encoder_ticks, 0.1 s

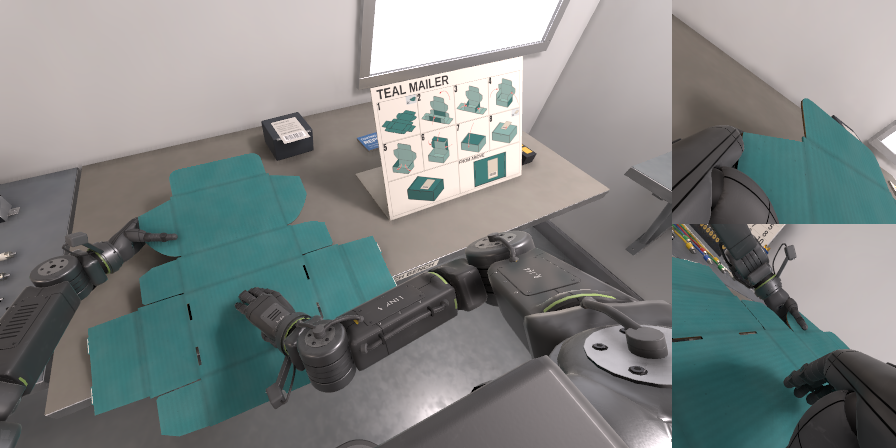R joints 45 37 -95 128 -18 -70 81, 397 1 20, 37 17 -91, 83 39 41, 81, tips 13 -11 103, 18 89 104, 3 90 106, -11 90 102, -23 85 87. L joints 47 25 -47 45 135 -43 -3, 667 113 65, -3 -99 -13, -98 1 18, 79, tips 13 7 104, 18 -85 105, 3 -85 105, -11 -85 102, -24 -85 87. Torso joints 752. Base. Camera 125 -31 570, 60 -27 -76, -41 -91 0
2557,2464,969,3501,1841,1248,2967,81,13,-11,103,18,89,104,3,90,106,-11,90,102,-23,85,87,2585,2327,1513,2559,3581,1558,2016,79,13,7,104,18,-85,105,3,-85,105,-11,-85,102,-24,-85,87,752,0,0,2048

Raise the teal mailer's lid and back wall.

2599,2441,993,3486,2008,1226,2915,81,13,-12,103,18,89,104,3,90,106,-11,91,102,-24,87,86,2586,2319,1511,2559,3577,1567,2018,79,13,6,104,18,-84,105,3,-86,105,-10,-85,102,-24,-85,88,752,0,0,2048
